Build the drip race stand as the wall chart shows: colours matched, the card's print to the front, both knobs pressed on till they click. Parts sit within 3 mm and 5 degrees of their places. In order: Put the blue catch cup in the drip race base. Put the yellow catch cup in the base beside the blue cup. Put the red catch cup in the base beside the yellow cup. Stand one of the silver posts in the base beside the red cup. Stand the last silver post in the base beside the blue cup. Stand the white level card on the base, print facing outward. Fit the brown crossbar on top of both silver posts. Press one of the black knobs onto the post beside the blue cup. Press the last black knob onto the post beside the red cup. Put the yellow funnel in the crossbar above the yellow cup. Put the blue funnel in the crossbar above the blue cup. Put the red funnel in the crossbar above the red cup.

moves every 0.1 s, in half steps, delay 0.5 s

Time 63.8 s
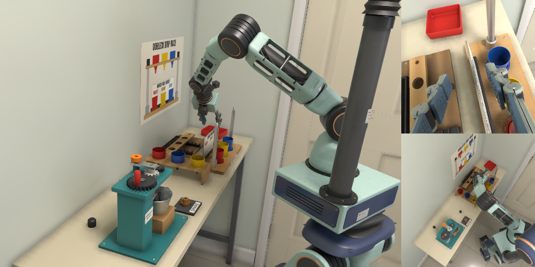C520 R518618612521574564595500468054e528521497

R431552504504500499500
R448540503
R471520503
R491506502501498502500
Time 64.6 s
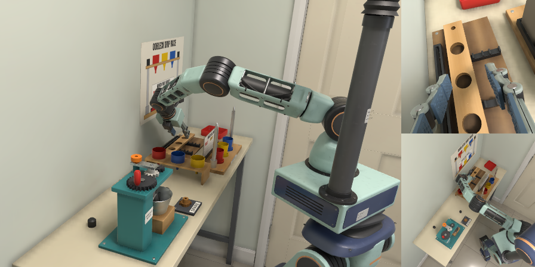C520 R485637614524570567594499467054e517551503

R500516513
R502532524
R504540527
R502536524
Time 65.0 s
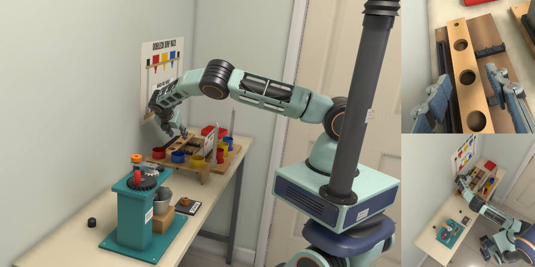C520 R484637614524569568594500467054e516552503

R500528516
R500518510
R501506504
hold
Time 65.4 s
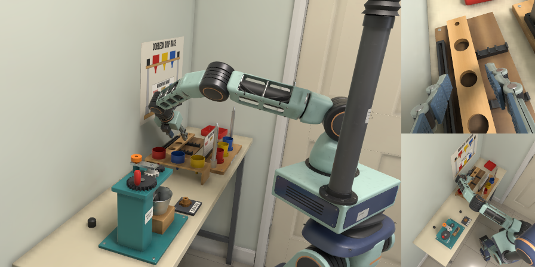C520 R484642618524569568594500467054e517557508

hold
hold
R500500500500500500460
R500500500500500500460
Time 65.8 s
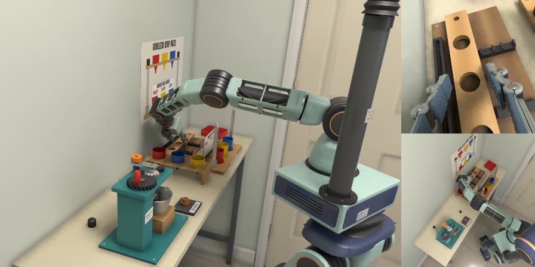C520 R484647621524569568595500467054e517561511

R500500500500500500460
R500500500500500500460
R500500500500500500490
R500500500500500500490
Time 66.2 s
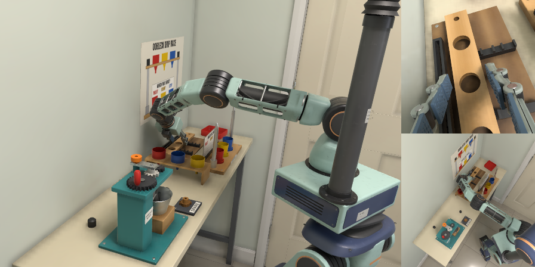C520 R485647621523569568595500467054e517561511

R500496500500500500490
R500476500
R503452500
R517436496e502446477
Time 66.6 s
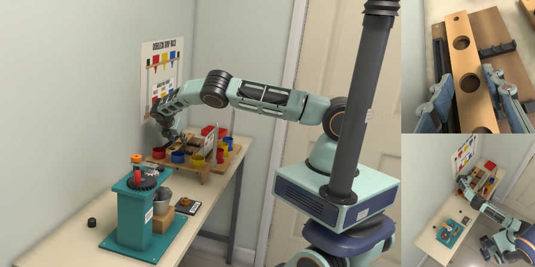C520 R485647621523569568595500467045e517561511

R534434491e503434469
R547430485e506426464
R560428485e512422461
R566428482e519418464
R569426483e526418466
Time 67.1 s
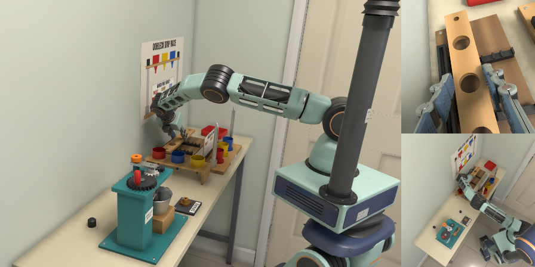C520 R485640621523570568595500468045e518557510

R570426481e530422467
R573428482499500498500e534426469
R570428481
R569428483
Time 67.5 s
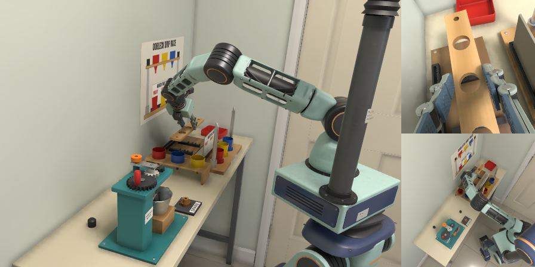C520 R499623617523570568595501468045e520536500

R555442486
R541458490
R522478495
R507492499
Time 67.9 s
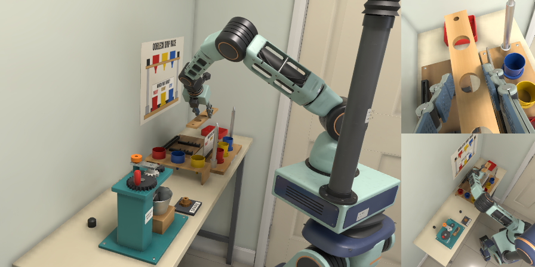C520 R514607613522570568595500469045e528518493

hold
hold
R514502491
R526504484
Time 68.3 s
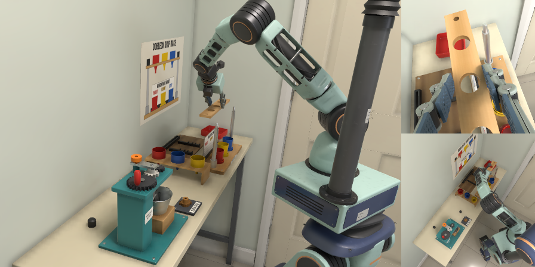C520 R523597611522570568595500468045e535509489

R530504480
R529504479500502500500
R530506480
R527506483
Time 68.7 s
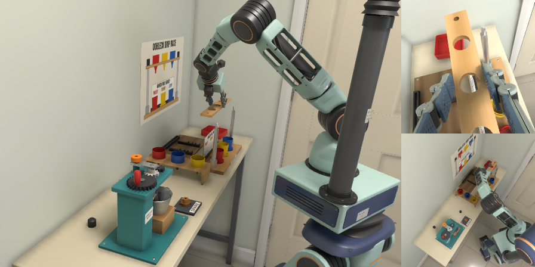C520 R524597611523570568595500468045e535509489

R520508489
R506510495
R500512500
R498512501
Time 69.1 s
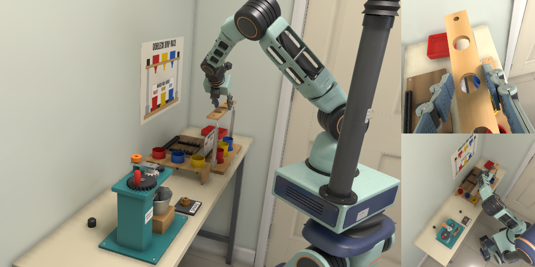C520 R530598606523570568595500468045e537507486

R500512500
R499514498
R499520498501500502500e486516499
R500524500e484518500
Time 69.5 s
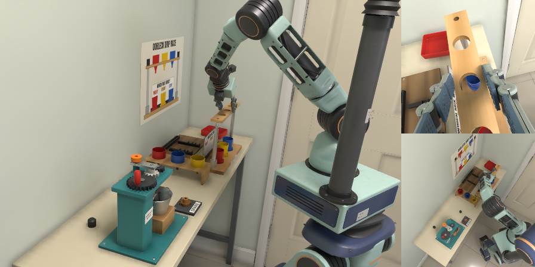C520 R534600605523570568595500468045e537506484

R500520500e488514502
R500512500e494508502
R502506499e498502501
Re500500503
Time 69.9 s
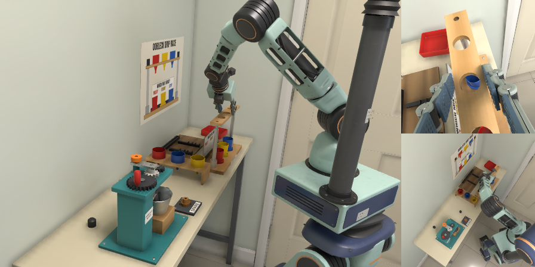C520 R533604605523570568594500467045e535509484

R500502500
hold
R500502500500500500510
R501502502500500500509
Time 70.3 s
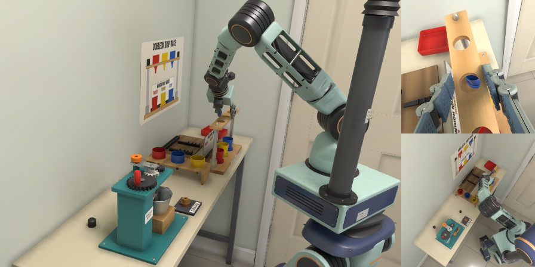C520 R534607605523569568595501467045e533511485

hold
R500500500
hold
hold
hold
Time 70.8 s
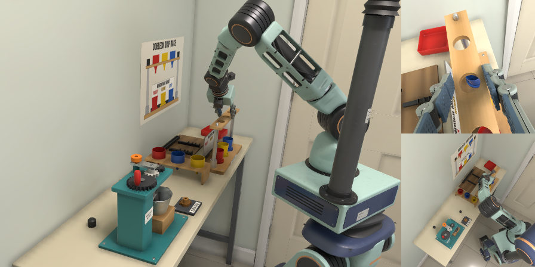C520 R533607604523569568595501467046e533511485

R500496500
R500478500
R498458494500498500500
R493456469498490501500
R487466443499484498500
R481478423500478500500
